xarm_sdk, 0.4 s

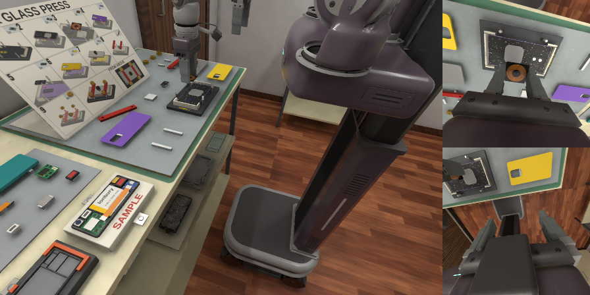R 313 -157 1057, 0 0 -100, 0 -100 0, 94. L 431 5 931, 0 0 -100, 0 100 0, 44. Base. Camera 141 636 1253, 18 -71 -68, -95 -30 6
right.set_servo_cartesian([313.1, -157.2, 1057.2, -180.0, 0.1, 0.0])
right.set_gripper_position(850)
left.set_servo_cartesian([431.4, 5.4, 931.3, 179.8, -0.1, 179.8])
left.set_gripper_position(396)
base.move(0.0, 0.0, 0.0)

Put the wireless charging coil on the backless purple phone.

right.set_servo_cartesian([313.9, -157.0, 1057.0, -180.0, 0.0, 0.0])
left.set_servo_cartesian([411.9, -3.8, 917.5, 179.9, -0.5, 180.0])
left.set_gripper_position(306)
base.move(-0.2, -0.1, 0.0)
